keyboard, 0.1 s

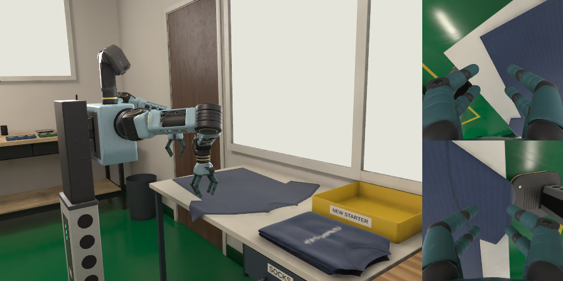R -43 451 1378, 0 100 0, -89 0 -46, 40, tips 19 -28 131, 19 28 131, -19 28 131, -19 -28 131. L -207 365 1812, 0 100 0, 100 0 1, 39, tips 19 28 131, 19 -27 131, -19 -27 131, -19 27 131. Base. Camera 532, -1 16 99, 100 3 0

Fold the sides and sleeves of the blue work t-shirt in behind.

R> f1 L> f13 w6 q3
